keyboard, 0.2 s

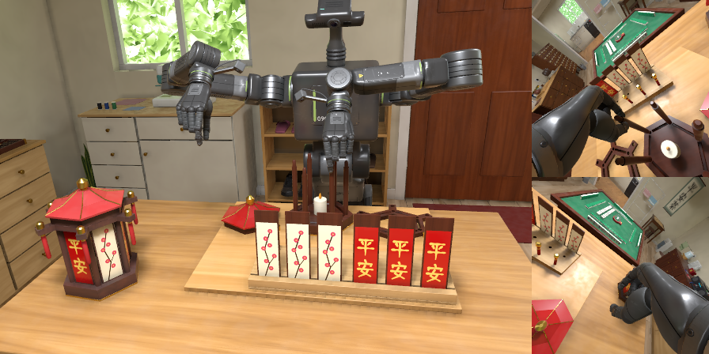R -179 300 1054, -1 100 -6, -20 -6 -98, 19, tips 15 23 124, 15 71 126, 7 43 74, -10 40 66, -22 39 60. L 145 383 1018, -1 100 -7, 20 7 98, 2, tips 15 -34 124, 16 -57 125, 7 -45 63, -10 -43 56, -22 -41 51. Base. Camera 589, -2 37 93, 100 6 0

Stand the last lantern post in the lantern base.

R> x1 L> a1 f4 i1 x2
